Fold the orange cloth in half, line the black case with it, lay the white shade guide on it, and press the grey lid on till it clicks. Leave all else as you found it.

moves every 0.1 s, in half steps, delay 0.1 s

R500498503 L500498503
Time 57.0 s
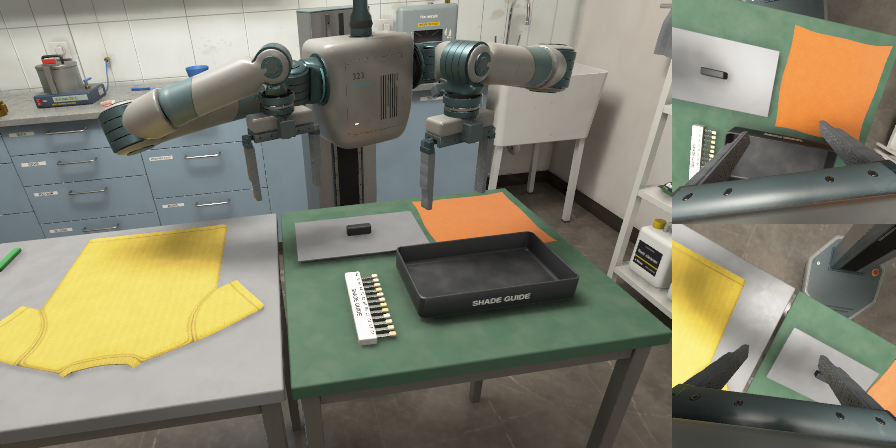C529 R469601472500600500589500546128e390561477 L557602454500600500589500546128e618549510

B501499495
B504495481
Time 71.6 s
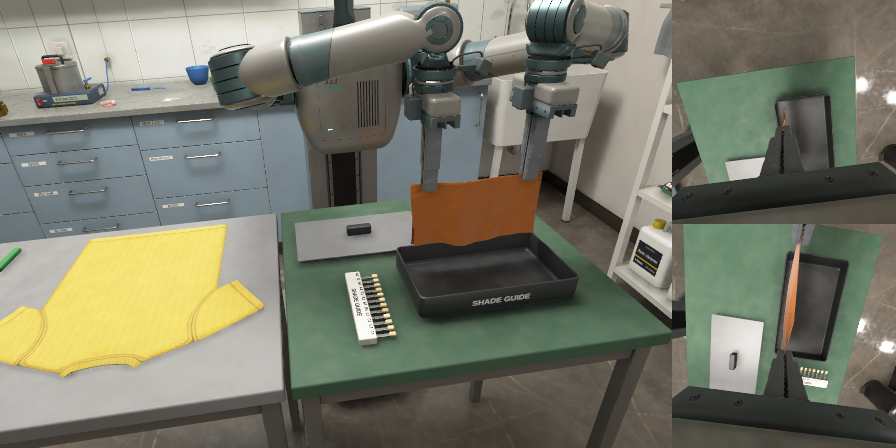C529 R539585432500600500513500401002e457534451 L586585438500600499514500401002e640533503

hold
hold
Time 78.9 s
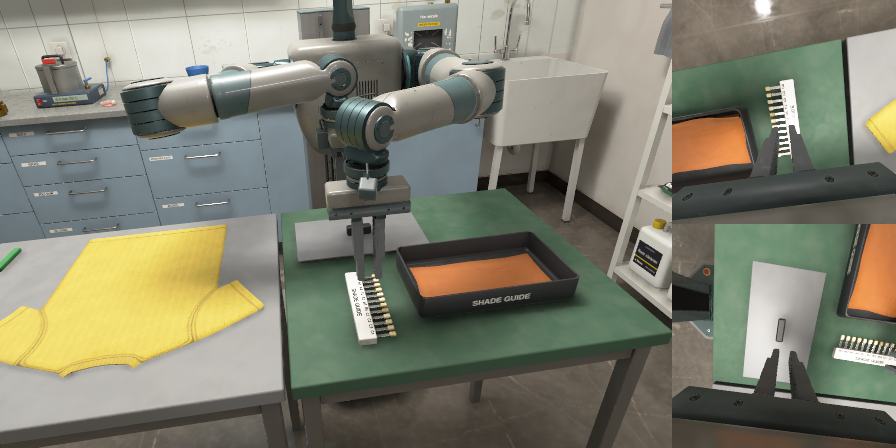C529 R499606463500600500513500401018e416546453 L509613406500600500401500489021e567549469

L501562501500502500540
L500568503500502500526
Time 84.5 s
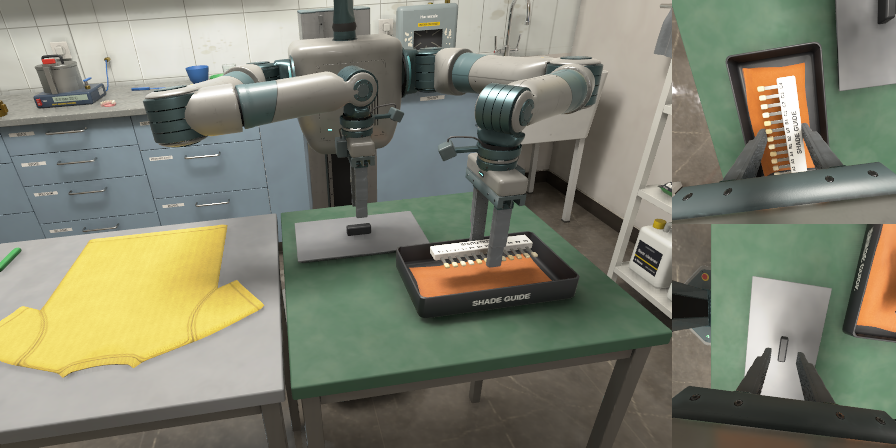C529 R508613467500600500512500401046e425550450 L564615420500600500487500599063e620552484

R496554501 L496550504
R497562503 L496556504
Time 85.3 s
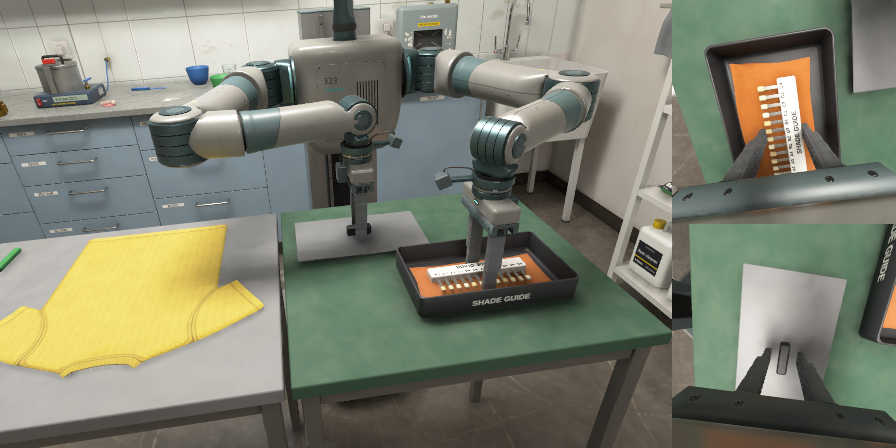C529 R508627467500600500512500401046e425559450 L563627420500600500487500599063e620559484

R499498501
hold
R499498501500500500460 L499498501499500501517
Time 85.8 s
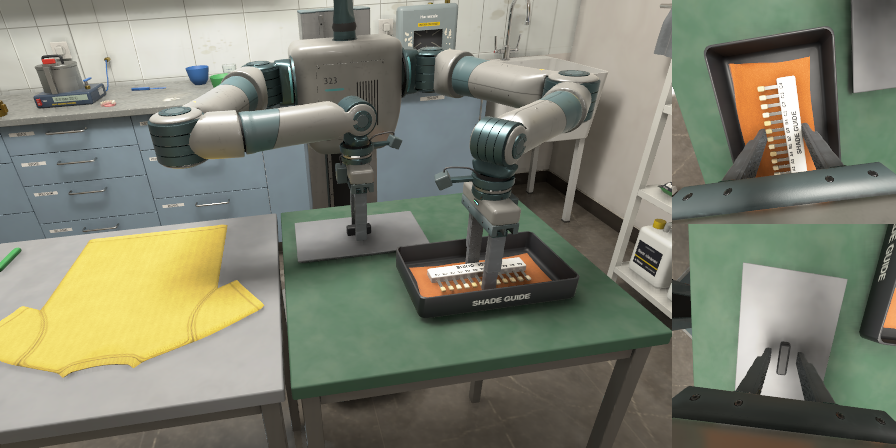C529 R507627467500600500512500401023e425560450 L563628421500600500487500599080e620559484

hold
R500486500 L500482503
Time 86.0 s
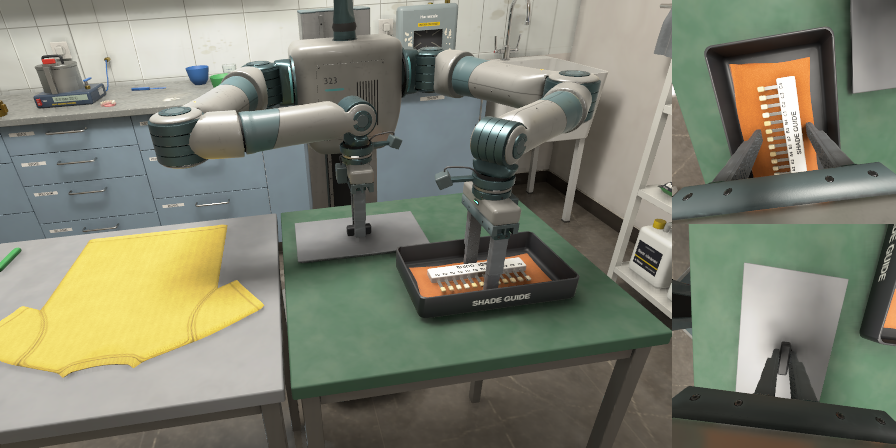C529 R507627467500600500512500401017e425560450 L563628420499600500487500599080e620559484

R499462501 L500452503
R501434501 L500416503e494452497
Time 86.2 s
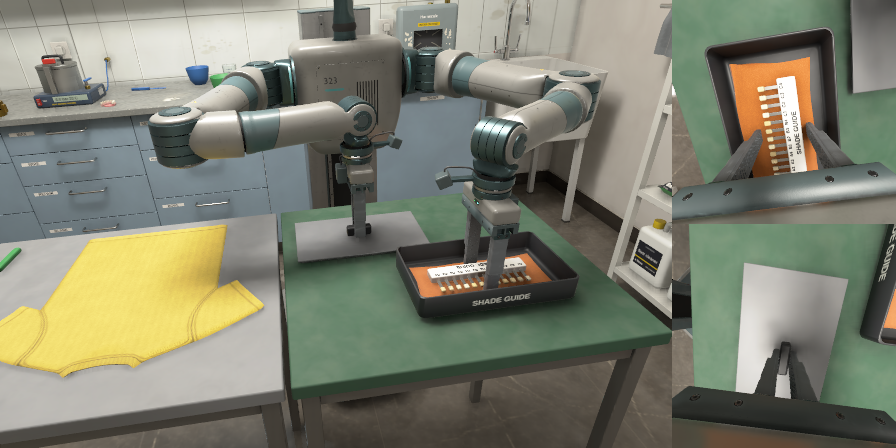C529 R508626467500600500512500401017e425558450 L563626421499600500487500599080e620558484

R501412501 L500386503
R513406493 L511376508
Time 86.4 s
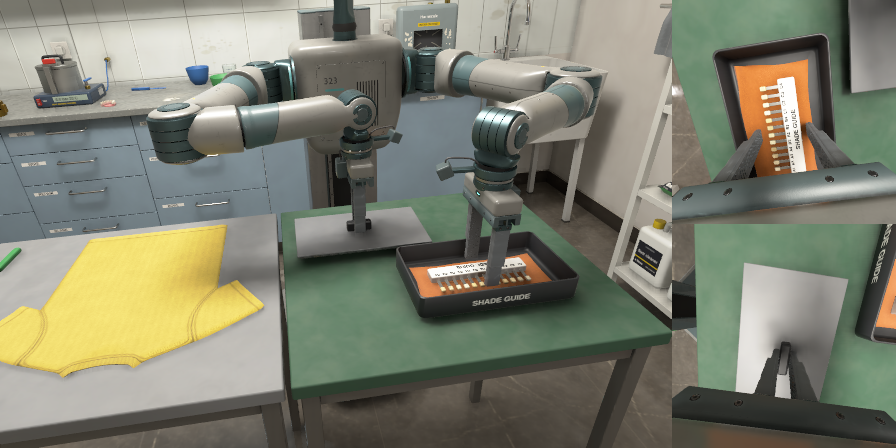C529 R508621467500600500512500401017e425554450 L563619420499600500486500599080e620553484

R529414478e525442499 L532380519
R547432462 L564406534
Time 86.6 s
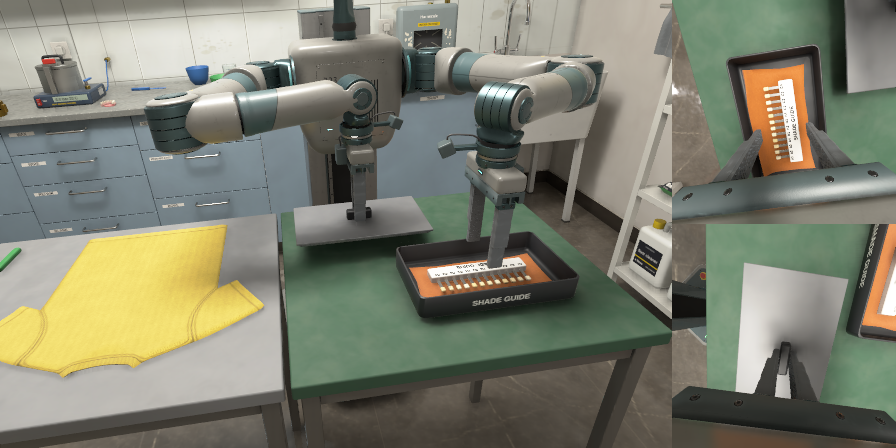C529 R509613466500600500512500401017e427549450 L564608421499600500487500599080e621547485

R563452449 L593440548
R575470439 L613470559
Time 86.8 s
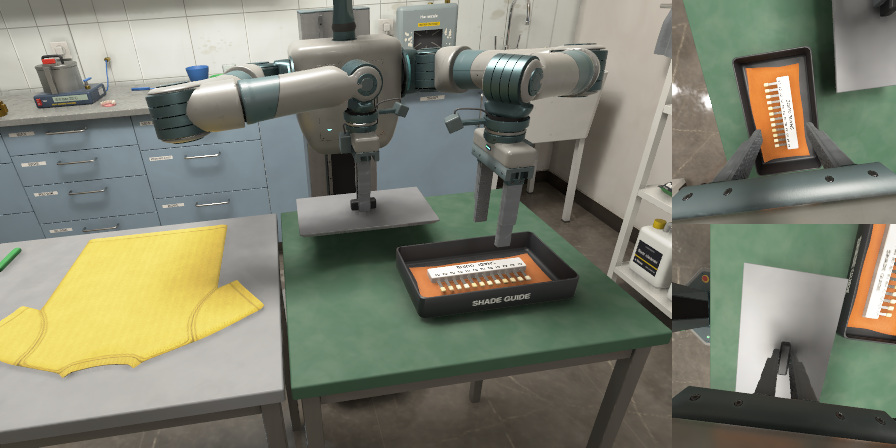C529 R513607463500600500512500401017e431546450 L569600424499600499486500599080e627545490

R581484433499498499500 L623488563
R583494430 L624494564
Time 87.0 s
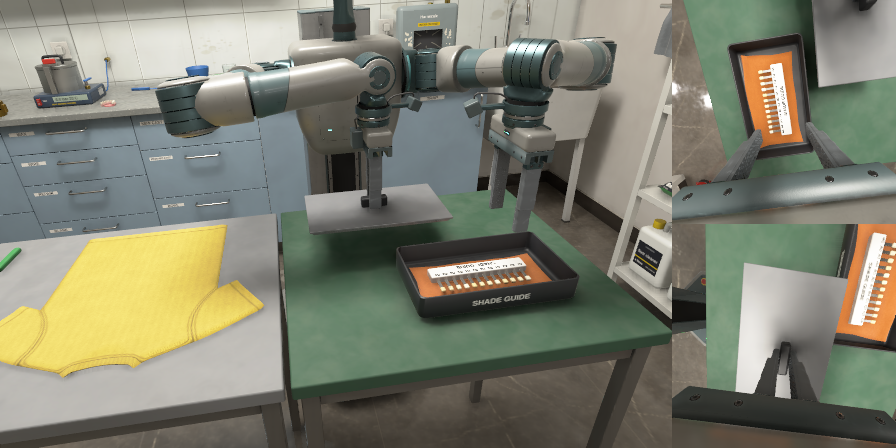C529 R521605456500600501512501401017e437545449 L582598430499600499486500599080e635545496

R582498432 L623498565e584504583
R579500432 L622498564501500499500
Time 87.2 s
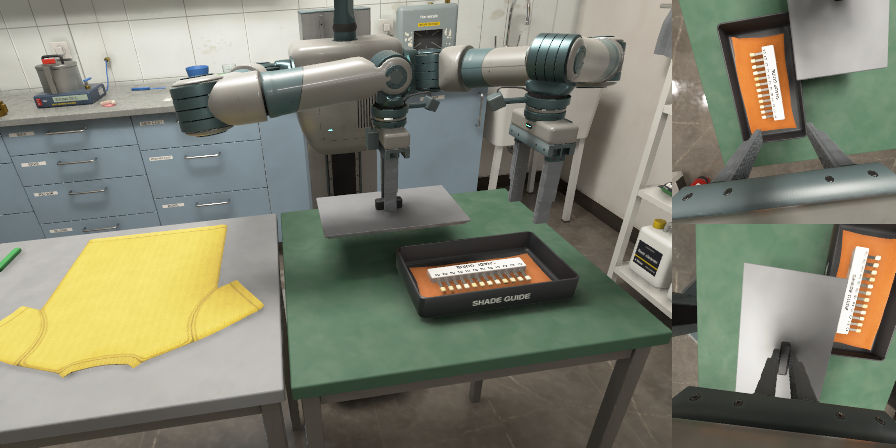C529 R528605450500600501513501401017e444545449 L593598435499600499487500599080e643545503

R578498433 L619498564
R570498439 L609498557
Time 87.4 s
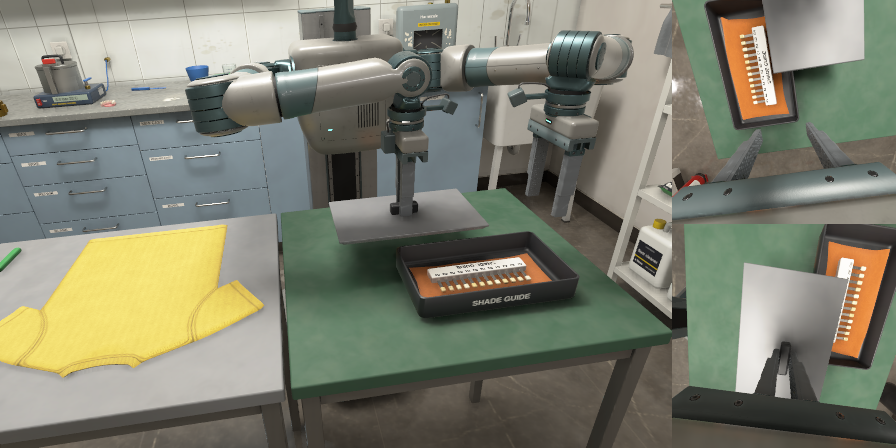C529 R533605445500600501513501401017e451545449 L601598439499600499487501599080e649546511

R560498449 L593498550
R543498464 L567498537
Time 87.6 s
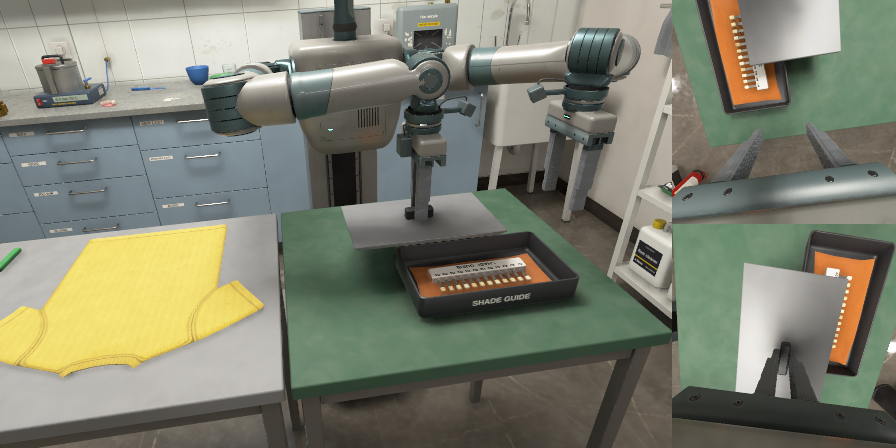C529 R540605440500600501513501401017e457545449 L610599444499600500487500599080e654547518

R524498478 L537496522
R507498490499498499500
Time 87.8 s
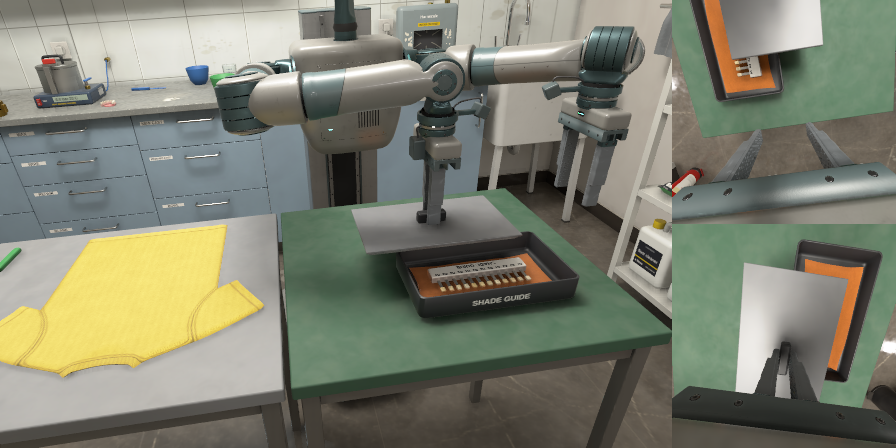C529 R544605437500600500513500401017e460545449 L616599447499600500487500599080e656547521

hold
hold
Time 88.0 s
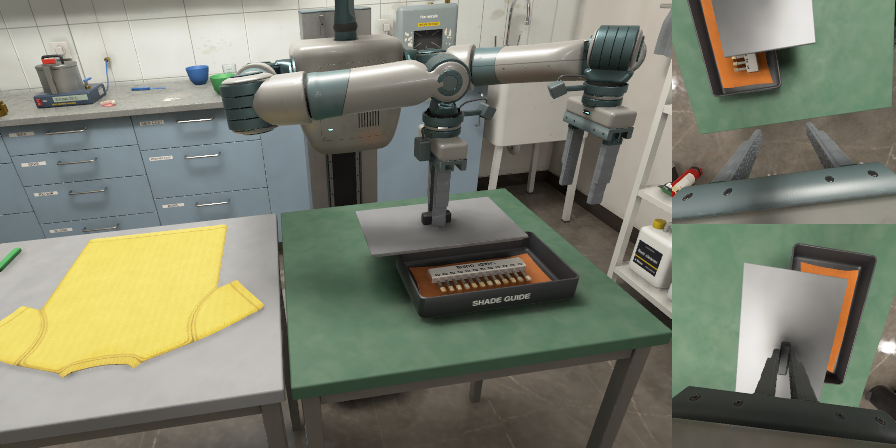C529 R544605436500600500513500401017e460546449 L617598447499600500487500599080e656547521

hold
R518498487
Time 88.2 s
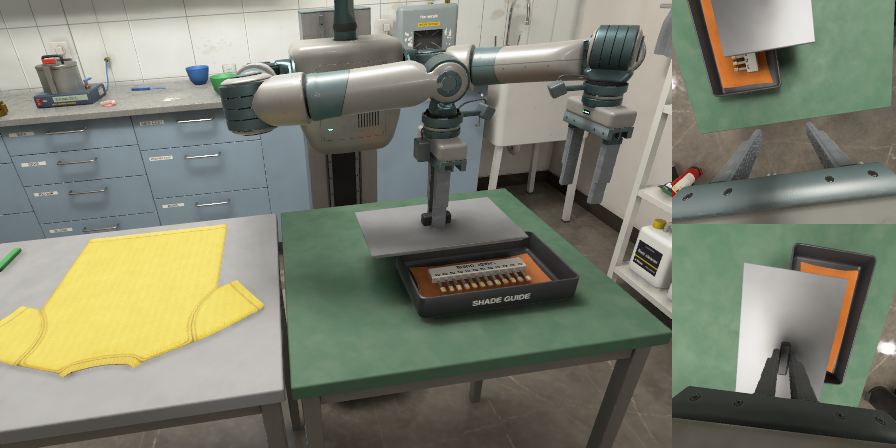C529 R544605436500600500514500401017e460546449 L617598447499600500487500599080e656547521

R539498471
R561500451
